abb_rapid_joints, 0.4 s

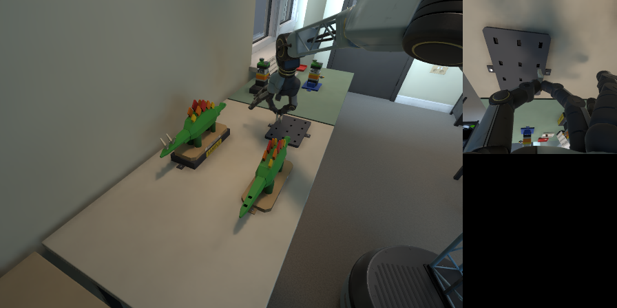R joints -12 65 -68 91 -123 -55 132, 710 -411 102, 0 -27 -96, 95 -29 8, 0, tips 0 -10 174, 30 111 167, 0 10 177, -30 111 167. Torso joints 480. Base. Camera 808 509 569, 8 -79 -61, -99 -12 2
MoveAbsJ [-12.3,65.1,-67.6,91.4,-122.8,-54.7,131.6], vmax, fine, tool0;
g_MoveTo 0.0;
Set_thumb [0.0,-9.6,174.1];
Set_index [30.3,111.0,167.4];
Set_middle [0.0,10.3,176.9];
Set_ring [-30.3,111.1,167.4];
Set_torso [480.3];
Set_base [0.0,0.0,0.0];

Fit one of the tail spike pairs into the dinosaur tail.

MoveAbsJ [-20.4,58.3,-68.4,95.5,-126.5,-53.7,123.2], vmax, fine, tool0;
Set_thumb [0.0,25.6,150.6];
Set_index [30.3,98.3,175.1];
Set_middle [0.0,-43.8,134.0];
Set_ring [-30.3,98.4,175.2];
